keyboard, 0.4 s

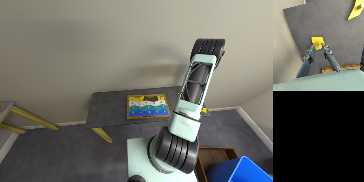R 445 671 546, 0 100 -1, 17 -1 -99, 28. Base. Camera 742, 0 78 62, 100 0 0

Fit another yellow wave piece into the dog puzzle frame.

> a1 f12 s1
